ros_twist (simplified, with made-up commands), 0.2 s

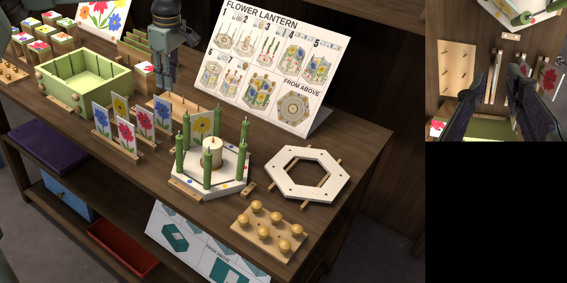R 663 -227 189, 0 -1 -100, -97 26 0, 28. Camera -140 -526 701, 75 17 -64, 25 -97 4

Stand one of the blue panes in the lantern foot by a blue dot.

twist: {linear: {x: 0.030, y: 0.076, z: -0.063}, angular: {x: 0.02, y: -0.03, z: -0.51}}
gripper: {position: 0.028}
